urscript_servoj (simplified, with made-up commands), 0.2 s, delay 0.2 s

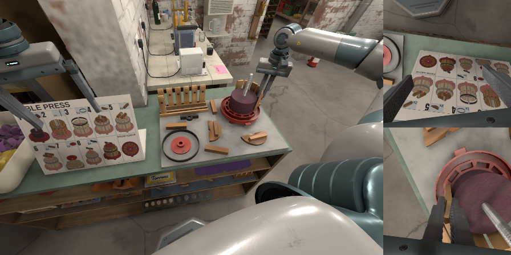R joints 113 81 -114 95 -87 89 -120, 504 -611 165, 0 0 -100, 72 69 0, 11. L joints 112 35 -88 111 -68 97 -103, 519 143 335, 0 0 -100, 0 100 0, 128. Torso joints 669. Base. Camera 124 -35 610, 58 -28 -76, -44 -90 0
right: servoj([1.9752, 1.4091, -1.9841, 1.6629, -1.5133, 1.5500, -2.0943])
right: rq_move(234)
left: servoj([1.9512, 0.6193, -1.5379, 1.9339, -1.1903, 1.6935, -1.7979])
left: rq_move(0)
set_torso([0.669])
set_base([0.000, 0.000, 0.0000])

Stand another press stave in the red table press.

right: servoj([1.9733, 1.4089, -1.9848, 1.6604, -1.5118, 1.5484, -2.0968])
right: rq_move(190)
set_base([0.000, 0.000, -0.0003])
